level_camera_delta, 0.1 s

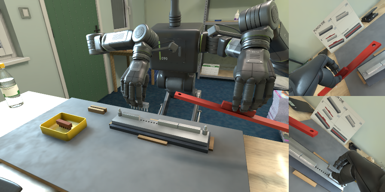R -24 267 506, 0 100 0, -37 0 -93, 10, tips 16 33 124, 22 58 126, 4 58 125, -13 57 122, -28 53 110. L 232 217 381, 0 100 0, 40 0 91, 8, tips 15 -35 124, 21 -57 125, 4 -57 126, -13 -53 122, -27 -53 109. Base. Camera 1190, -2 43 90, 100 4 0

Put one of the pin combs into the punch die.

R529518490500499500490t500510497i499492498m500498499r501497499l500500500 L500499500500500500492t501489497i499507498m500504498r500500500l499499500 B500500500
